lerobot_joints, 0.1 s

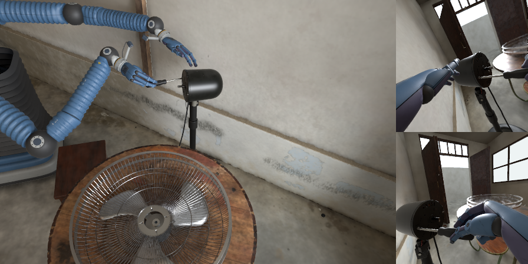R joints 71 44 -44 107 -11 -103 123, 906 -430 835, 81 -23 -54, -7 -95 30, 17, tips 15 27 144, 23 56 142, 7 62 143, -9 36 58. L joints 106 -8 -78 33 111 -37 -14, 1037 -331 828, 2 -53 -85, -69 61 -40, 5, tips 62 -120 84, 26 -137 132, -5 -143 138, -21 -132 135. Torso joints 125. Camera 766 -1476 1616, 23 65 -73, 96 -29 5
{"right_j1.pos": 70.9, "right_j2.pos": 44.0, "right_j3.pos": -43.6, "right_j4.pos": 106.5, "right_j5.pos": -11.3, "right_j6.pos": -103.4, "right_j7.pos": 122.5, "right_grip.pos": 14, "right_thumb_x.pos": 14.6, "right_thumb_y.pos": 26.9, "right_thumb_z.pos": 144.2, "right_index_x.pos": 22.5, "right_index_y.pos": 55.9, "right_index_z.pos": 142.0, "right_middle_x.pos": 7.0, "right_middle_y.pos": 61.5, "right_middle_z.pos": 142.8, "right_ring_x.pos": -8.9, "right_ring_y.pos": 36.0, "right_ring_z.pos": 57.8, "left_j1.pos": 105.7, "left_j2.pos": -8.4, "left_j3.pos": -78.0, "left_j4.pos": 32.5, "left_j5.pos": 111.4, "left_j6.pos": -36.9, "left_j7.pos": -13.9, "left_grip.pos": 4, "left_thumb_x.pos": 61.9, "left_thumb_y.pos": -120.0, "left_thumb_z.pos": 83.7, "left_index_x.pos": 26.4, "left_index_y.pos": -136.5, "left_index_z.pos": 132.4, "left_middle_x.pos": -5.3, "left_middle_y.pos": -143.3, "left_middle_z.pos": 138.0, "left_ring_x.pos": -20.6, "left_ring_y.pos": -132.2, "left_ring_z.pos": 135.2, "t1.pos": 125.5}

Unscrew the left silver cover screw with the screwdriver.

{"right_j1.pos": 71.9, "right_j2.pos": 44.9, "right_j3.pos": -48.4, "right_j4.pos": 106.2, "right_j5.pos": -18.4, "right_j6.pos": -102.3, "right_j7.pos": 119.3, "right_grip.pos": 2, "right_thumb_x.pos": 18.4, "right_thumb_y.pos": 52.3, "right_thumb_z.pos": 142.2, "right_index_x.pos": 21.5, "right_index_y.pos": 46.9, "right_index_z.pos": 139.0, "right_middle_x.pos": 6.1, "right_middle_y.pos": 44.3, "right_middle_z.pos": 134.7, "right_ring_x.pos": -8.9, "right_ring_y.pos": 36.1, "right_ring_z.pos": 57.8, "left_j1.pos": 105.7, "left_j2.pos": -8.5, "left_j3.pos": -77.9, "left_j4.pos": 32.5, "left_j5.pos": 111.4, "left_j6.pos": -36.9, "left_j7.pos": -14.0, "left_grip.pos": 4, "left_thumb_x.pos": 61.5, "left_thumb_y.pos": -120.8, "left_thumb_z.pos": 83.5, "left_index_x.pos": 26.3, "left_index_y.pos": -136.6, "left_index_z.pos": 132.4, "left_middle_x.pos": -4.9, "left_middle_y.pos": -142.9, "left_middle_z.pos": 138.5, "left_ring_x.pos": -20.8, "left_ring_y.pos": -132.8, "left_ring_z.pos": 135.5, "t1.pos": 125.5}
